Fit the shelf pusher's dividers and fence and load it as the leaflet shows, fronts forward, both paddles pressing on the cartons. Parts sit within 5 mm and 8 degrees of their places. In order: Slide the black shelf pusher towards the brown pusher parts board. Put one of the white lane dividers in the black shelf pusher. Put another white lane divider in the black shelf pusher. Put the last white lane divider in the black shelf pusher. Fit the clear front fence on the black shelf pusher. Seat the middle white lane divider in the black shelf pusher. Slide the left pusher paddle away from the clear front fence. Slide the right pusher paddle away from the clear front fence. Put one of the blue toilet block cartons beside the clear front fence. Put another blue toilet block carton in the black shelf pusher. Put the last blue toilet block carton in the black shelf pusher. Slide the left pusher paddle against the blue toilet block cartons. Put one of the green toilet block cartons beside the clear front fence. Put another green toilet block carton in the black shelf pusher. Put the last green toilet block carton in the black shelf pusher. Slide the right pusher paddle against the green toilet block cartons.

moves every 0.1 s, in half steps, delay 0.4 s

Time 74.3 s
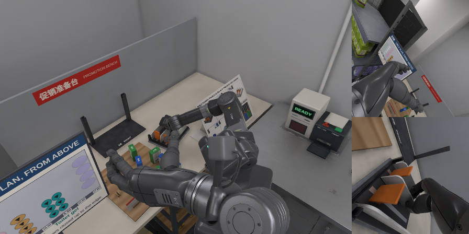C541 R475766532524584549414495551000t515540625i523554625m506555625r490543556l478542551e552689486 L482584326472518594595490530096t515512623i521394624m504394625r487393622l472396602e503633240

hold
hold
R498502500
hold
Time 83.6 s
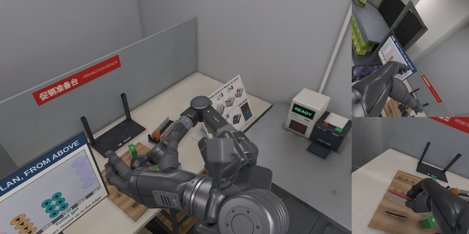C541 R442739430473594480439500579000t515541625i524555626m506555625r490542556l478541551e521688480 L481584325472518594595489530096t515512623i521394624m504394625r487393622l472396602e503633240

R522502607502546500500e537498510
R522506607502546500500
R522506607500548500500
R522510607500548498500
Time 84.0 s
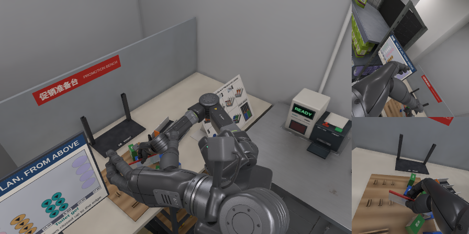C541 R446738453469594489468500595000t515541624i524555626m506555625r490543556l478542551e531687483 L481584325472518594595489530096t515512623i521394624m504394625r487393622l472396602e503633240

R519514605500546498500
R519516603502546500500e510504501
R519518603502546500500e502502500
R519520603500546500500e500500500
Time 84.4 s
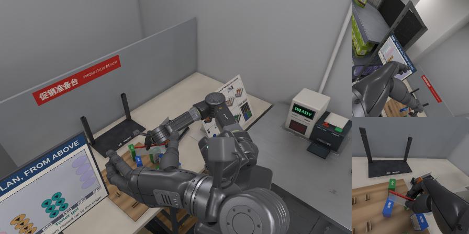C541 R451740475467594500500500600000t515541624i524555626m506555625r490543556l478542551e537688485 L482584325472518594595489530096t515512623i521394624m504394625r487393622l472396602e503633240

R517522597500542500500
R514516585502538500500
R511518564502528498500
R506524538500516500500
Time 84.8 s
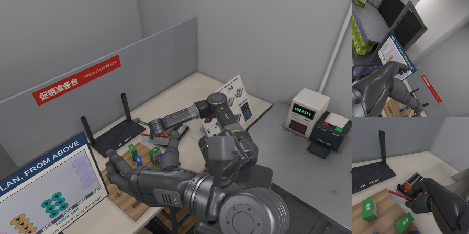C541 R456744497469594510532500595000t515541624i524555626m506555625r490543556l478542551e538689485 L481584325472518594595489530096t515512623i521394624m504394625r487393622l472396602e503633240

R501522516500508500500
hold
hold
hold
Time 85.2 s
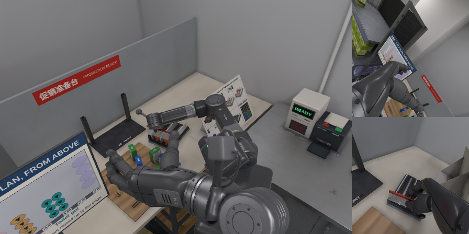C541 R458748511472595516551500586000t515541624i524555626m506555625r490543556l478542551e536691484 L481584326472518594595489530096t515512623i521394624m504394625r487393622l472396602e503633240

hold
hold
R498498498
hold
hold
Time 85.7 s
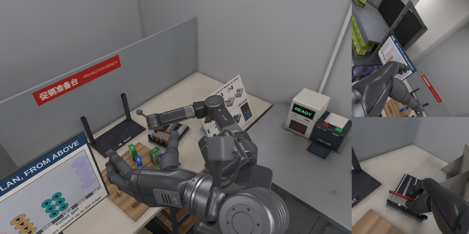C541 R458750511472595517552500585000t515541624i524555626m506555625r490543556l478542551e535691484 L481584325472518594595489530096t515512623i521394624m504394625r487393622l472396602e503633240

hold
R498500498502500500500
R496506496504502500500
R496510496504504498500
R496512496504506498500
R498512498504506498500
R498512498
R498510498502502500500
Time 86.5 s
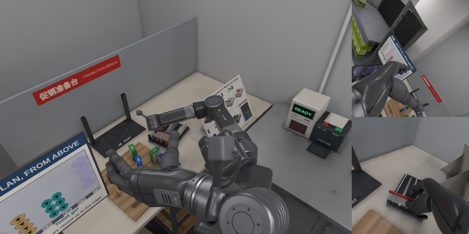C541 R458751511472594519553499585000t515541624i524555626m506555625r490543556l478542551e534692484 L481584325472518594595489530096t515512623i521394624m504394625r487393622l472396602e503633240

R498508500502500500500
R500506502
R500504502
R500506502
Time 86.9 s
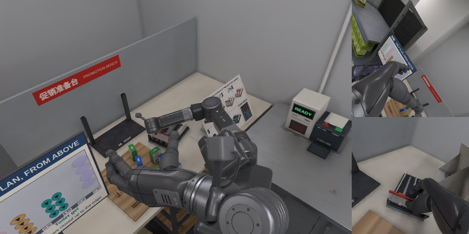C541 R458753511474594522556496583000t515541624i524555626m506555625r490543556l478542551e532693483 L481584325472518594595489530096t515512623i521394624m504394625r487393622l472396602e503633240

R500508502
R500512500
R498518498502500498500
R498500502500500500500
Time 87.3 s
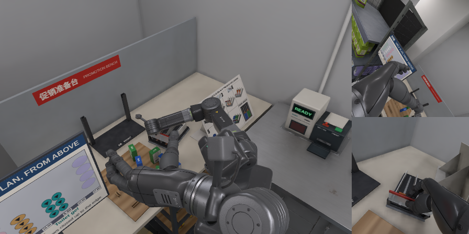C541 R458754511474594523555495583000t515541624i524555626m506555625r490543556l478542551e532694483 L481584325472518594595489530096t515512623i521394624m504394625r487393622l472396602e503633240

R498498500
R498500502498500500500t501511497i498492497
hold
hold
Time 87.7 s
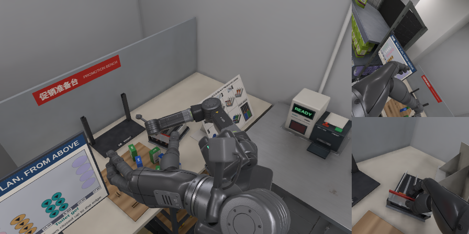C541 R458755511474594524556494583000t516541624i524555626m506555625r490543556l478542551e532694483 L482584325472518594595490530096t515512623i521394624m504394625r487393622l472396602e503633240

hold
R500486498
R498474498
R498470500
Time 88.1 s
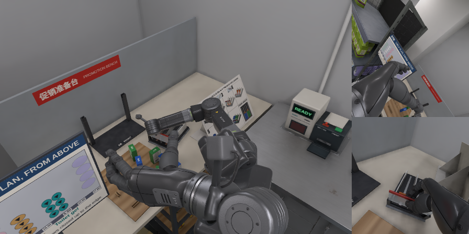C541 R458755511474594523555496583000t515541625i524555626m506555625r490543556l478542551e532694483 L481584326472518594595489530096t515512623i521394624m504394625r487393622l472396602e503633240

R498476500
hold
hold
R498498500500500498500
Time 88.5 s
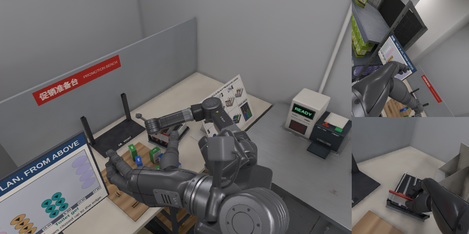C541 R458751511474594523555496583000t515541625i524555626m506555625r490543556l478542551e533693484 L481584325472518594595489530096t515512623i521394624m504394625r487393622l472396602e503633240

hold
hold
R500502498498500500500
R500506498
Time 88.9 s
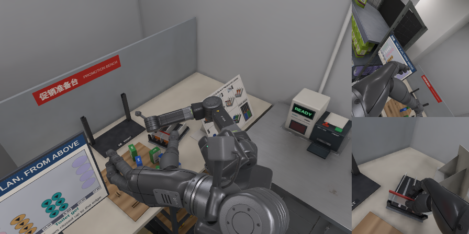C541 R458749511474594523556496583000t515541625i524555626m506555625r490543556l478542551e533692484 L481584325472518594595489530096t515512623i521394624m504394625r487393622l472396602e503633240

R500510500498500500500
R498512500498500500500
R498512498
R498510498498500500500
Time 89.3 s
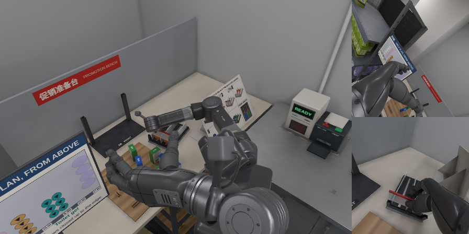C541 R458750511474594522556496583000t515541625i524555626m506555625r490543556l478542551e533693484 L481584325472518594595489530096t515512623i521394624m504394625r487393622l472396602e503633240

R498510500498500500500
R498508500
R500506500
R500504502
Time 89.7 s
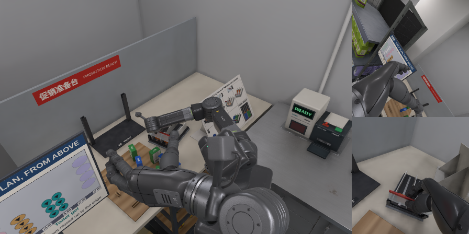C541 R458752510474594521555497583000t515541625i524555626m506555625r490543556l478542551e533694484 L481584325472518594595489530096t515512623i521394624m504394625r487393622l472396602e503633240

R502506504
R500506504
R500506500
R498508498
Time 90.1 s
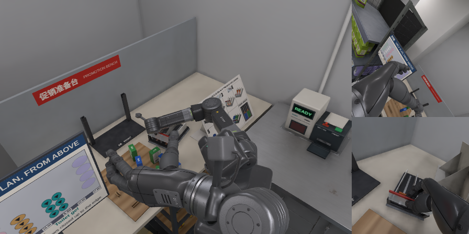C541 R458754510474594520555498583000t515541625i524555626m506555625r490543556l478542551e533694483 L481584325472518594595489530096t515512623i521394624m504394625r487393622l472396602e503633240

R498510496502500498500
R496510498506500496500
R496510498512500493500
R496512496516500491500
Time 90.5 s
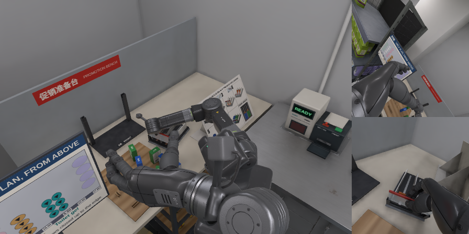C541 R458755511474595520556498583000t515541625i524555626m506556625r490543556l478542551e533695483 L481584325472518594595489530096t515512623i521394624m504394625r487393622l472396602e503633240

R496512494519500489500e474504491
R498512496521500487500
R496510496521500487500
R498514496519500487500
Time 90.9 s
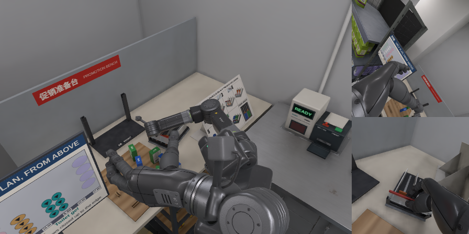C541 R458758511477594525555491583000t515541625i524555626m506555625r490543556l478542551e530696482 L481584325472518594595489530096t515512623i521394624m504394625r487393622l472396602e503633240

R498514498515500489500
R498514498512500491500
R498512500510500493500
R498512500510500495500
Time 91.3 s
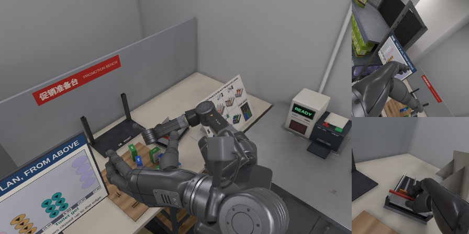C541 R458760510485591538554475580000t515541625i524555626m506555625r490543556l478542551e524698480 L481584325472518594595489530096t515512623i521394624m504394625r487393622l472396602e503633240

R500512498508500496500
R500512498
R498512500502500498500
R498512500t500511496i498490496
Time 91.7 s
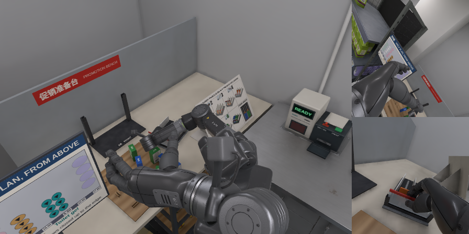C541 R458763510490588546552465578000t516541625i524556626m506555625r490543556l478542551e520700478 L481584325472518594595489530096t515512623i521394624m504394625r487393622l472396602e503633240

R500510500
hold
hold
hold
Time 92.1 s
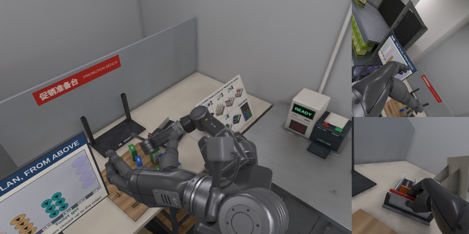C541 R458765510492587548551462577000t516541625i524556626m506555626r490543556l478542551e519702477 L481584325472518594595489530096t515512623i521394624m504394625r487393622l472396602e503633240

R500502500t500506498i499494498m500496498
R498500498t500501500i500499500m500499500
Rt500499500i500501500m500501500
R498496500t500498500i500501500m500501500
R498482498i499501499m500502499
R498466498t500497500i499502500m500503500
R498454500502498502500t500492500i500506499m499507499r500499502l500499502e511470509
R498454506502494506500t500496500i500501499m499502500r500498504l500498504
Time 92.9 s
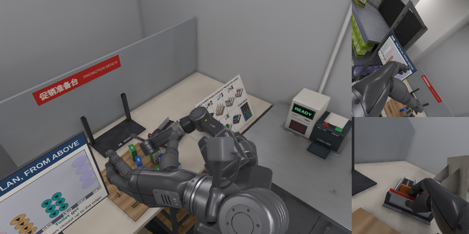C541 R458765510492587548551462577002t516541625i524558627m507557626r490543556l478542551e519702477 L481584325472518594595489530096t515512623i521394624m504394625r487393622l472396602e503633240

R499466520507482514500t499493500i500505499m500505500r500499503l500499503
R502482534511472521500t499490500i500508500m500509500r500499506l501498503
R504496538511470523500t499488500i500510500m500511500r500499505l501498503
R504504534509474522500m500506500r500499505l501498503
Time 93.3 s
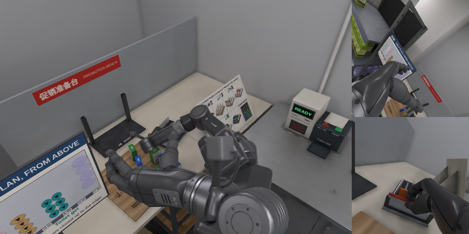C541 R457759510491587549551462577012t516535625i524562626m506562625r490542557l478541552e521698479 L481584325472518594595489530096t515512623i521394624m504394625r487393622l472396602e503633240

R508508530505484514500m500502500r500500502l501500502
R514510531r500500502l501500502
R518510533500498500500
R522508539l500500501
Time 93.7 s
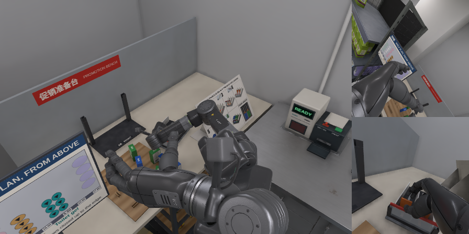C541 R457755516470581551542463583032t515524625i524571625m506572626r490540563l479539556e532696483 L481584325472518594595489530096t515512623i521394624m504394625r487393622l472396602e503633240

R531506550l500501501e530490506
R539506562
R542504570
R544504574
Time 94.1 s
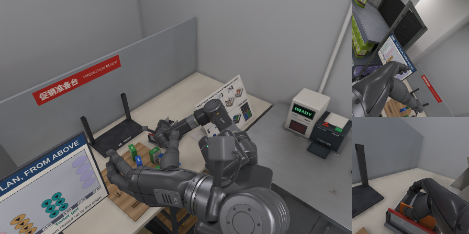C541 R460757523464579550539464585037t515520625i524573625m506572626r490540566l479538558e538697484 L481584325472518594595489530096t515512623i521394624m504394625r487393622l472396602e503633240

R544502574t498503499
R544502572
R537502562t498504499e524492501
R531502550t498505499
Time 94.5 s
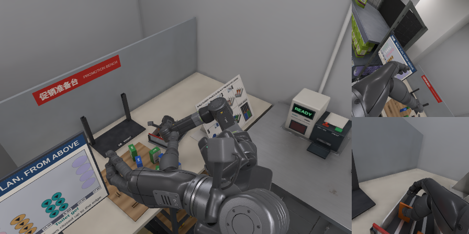C541 R467758535464579550539464585038t516519625i524573625m506572626r490540566l479539559e545695485 L481584325472518594595489530096t515512623i521394624m504394625r487393622l472396602e503633240

R522500539t497505499
R520500531
R511500519
R504498506t497505500
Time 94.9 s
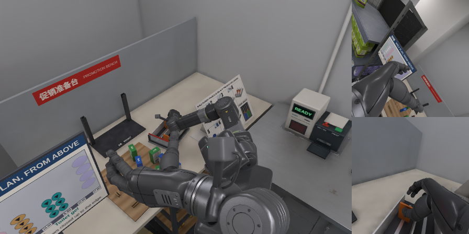C541 R475758548464579550539464585038t516519624i524573625m506572626r490540566l479539559e550694486 L482584325472518594595490530096t515512623i521394624m504394625r487393622l472396602e503633240

R491488486t499502500
R486476469t500501500
R479468445t501499500
R476464425t501498501
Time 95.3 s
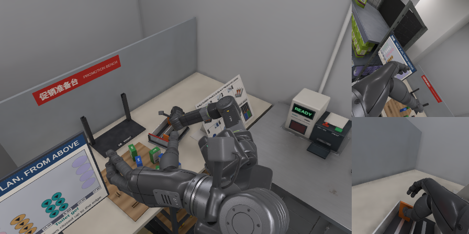C541 R479759553464579550539464585035t514523624i524573625m506572626r490540566l479539559e552694486 L482584325472518594595490530096t515512623i521394624m504394625r487393622l472396602e503633240

R477474407t501498501e496492500
R479486395t501498500e488494501
R480494389e482496501
R480498391
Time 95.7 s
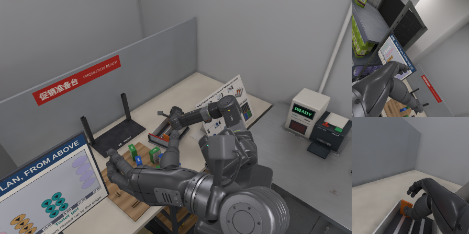C541 R476754545464579550539464585034t514524624i524573625m506572626r490540566l479539559e553693486 L482584326472518594595490530096t515512623i521394624m504394625r487393622l472396602e503633240

R483498399
R485504413
R491520444
R499532478
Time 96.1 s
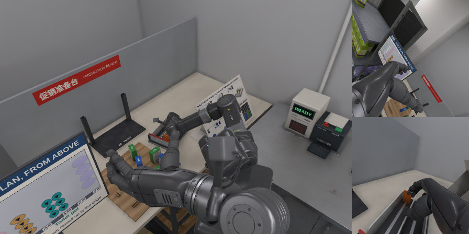C541 R472751524464579550539464585036t515521624i524573625m506572626r490540566l479539559e550692486 L482584325472518594595489530096t515512623i521394624m504394625r487393622l472396602e503633240

R508532508
R515522523
R520514535
R522508539e528490503
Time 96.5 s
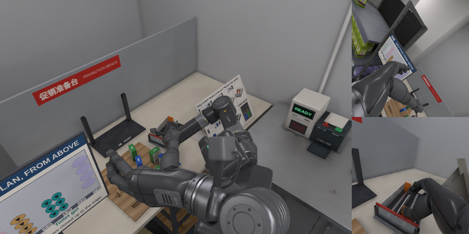C541 R471753509464579550539463585036t515521624i524573625m506572626r490540566l479539559e545695485 L481584325472518594595489530096t515512623i521394624m504394625r487393622l472396602e503633240

R529506549e532488502
R535506562t499502500e542488502
R542506572e546494500
R544504572t498504500e546494498
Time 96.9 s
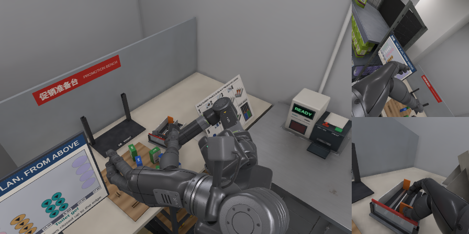C541 R474757514464579550539464585037t516520624i524573625m506572626r490540566l479539559e549695486 L482584325472518594595490530096t515512623i521394624m504394625r487393622l472396602e503633240

R544502572e542490498
R542502572
R537502564t497505500
R531500552
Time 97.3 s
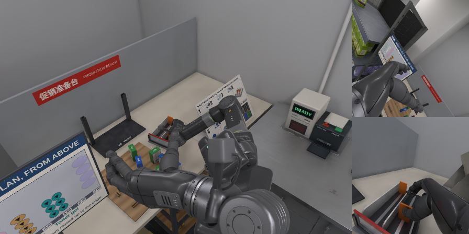C541 R481758526464579550539464585039t516519624i524573625m506572626r490540566l479539559e558693486 L482584325472518594595489530096t515512623i521394624m504394625r487393622l472396602e503633240

R524500541
R518500531t497505499
R511502519
hold
